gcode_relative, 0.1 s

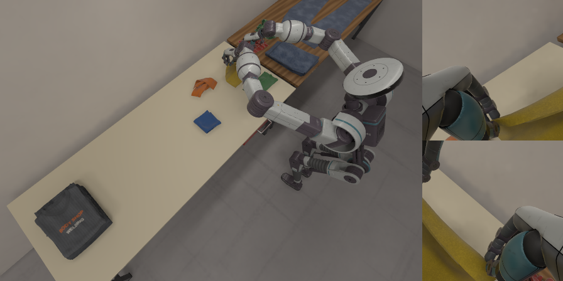R 971 -119 955, 3 1 -100, 98 21 3, 0, tips 22 52 151, 30 67 153, 6 68 153. L 969 100 973, 3 0 -100, -100 0 -3, 0, tips 21 -50 151, 29 -71 154, 6 -70 153. Base. Camera 270 1105 2178, 27 -33 -90, -74 -68 2

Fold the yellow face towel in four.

T1 G91 G1 X8.3 Y-0.1 Z-6.8 A0.0 B0.0 C0.0 S0.1
T2 G91 G1 X6.8 Y0.5 Z-6.8 A0.0 B0.0 C0.0 S0.0
